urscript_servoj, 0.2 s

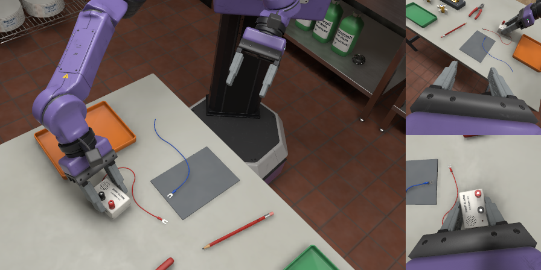R joints 95 35 54 29 132 75 -90, 715 -379 27, 35 39 -85, 75 -67 0, 49. L joints 161 -15 45 114 62 24 118, 484 -92 140, 71 -33 -62, -43 -90 0, 69. Torso joints 648. Camera 1131 -243 758, -63 6 -78, 1 100 7
servoj([1.6561, 0.6074, 0.9393, 0.5078, 2.2966, 1.3110, -1.5696]) # right
rq_move(122) # right
servoj([2.8117, -0.2704, 0.7867, 1.9910, 1.0793, 0.4224, 2.0665]) # left
rq_move(67) # left
set_torso([0.648])

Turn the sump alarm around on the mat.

servoj([1.6564, 0.6016, 0.9382, 0.5058, 2.2952, 1.3107, -1.5652]) # right
rq_move(161) # right
servoj([2.8068, -0.2618, 0.7818, 1.9947, 1.0666, 0.4217, 2.0721]) # left
